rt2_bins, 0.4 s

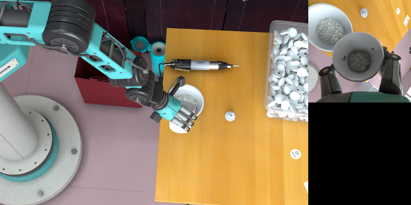R 507 415 117, 39 32 -87, 89 10 44, 62, tips 0 -40 122, 19 33 123, 0 36 123, -19 35 123. Camera 885 34 1534, -31 23 -92, 65 76 -3

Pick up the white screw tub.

0 134 135 128 117 119 155 142 128 128 128 128 128 128 128 128 128 128 128 128
